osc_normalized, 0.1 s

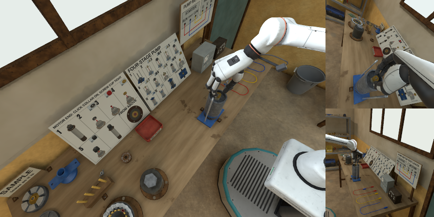R 586 33 230, 1 0 -100, 63 78 0, 28, tips 21 42 177, 34 91 178, 9 91 178, -17 57 94, -31 55 85. Base. Camera 468 521 802, 40 -36 -84, -75 -66 -8

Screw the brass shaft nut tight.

[0.000, -0.005, -0.006, 0.000, 0.002, 0.021, 0.59, 0.000, 0.000, 0.000, 0.000, 0.000, 0.000, 0.000, 0.000, 0.000, 0.000, 0.000, 0.000, 0.000, 0.000, 0.000, 0.000, 0.000, 0.000]
